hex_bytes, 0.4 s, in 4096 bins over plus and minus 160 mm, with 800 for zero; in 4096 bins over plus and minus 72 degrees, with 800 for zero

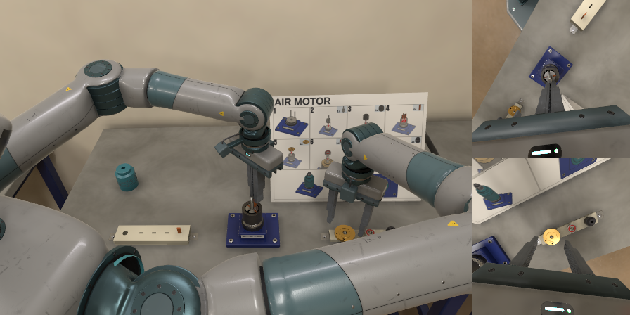R 232 744 598, 0 100 0, 82 0 -57, 70. L 12 681 646, 0 100 0, -67 0 74, 2. Base. Camera 1654, -4 65 76, 100 6 0

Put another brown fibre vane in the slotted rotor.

80080080080080080074D80480085D800800800FFF800800800
